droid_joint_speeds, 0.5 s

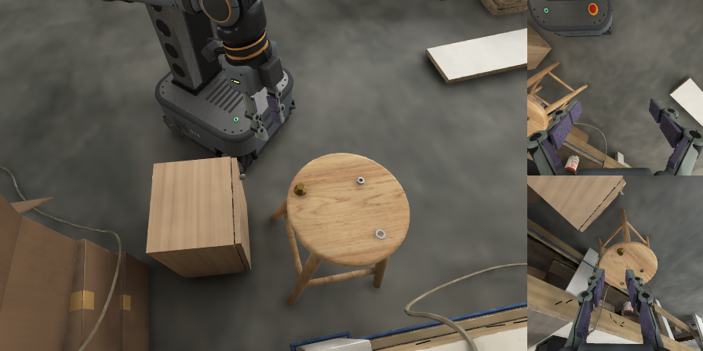R joints -7 28 106 25 -83 11, 447 -335 688, 25 -2 -97, 6 100 -1, 36. L joints 0 0 102 0 -102 0, 423 216 677, 0 0 -100, 0 100 0, 106. Torso joints 640. Camera 646 -616 1141, -28 36 -89, 82 57 -3

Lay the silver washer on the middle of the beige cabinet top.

[0.58, -0.35, -0.63, -0.34, 0.35, -0.17, 0.66, 0.00, 0.00, 0.00, 0.00, 0.00, 0.00, 0.00, 0.000]
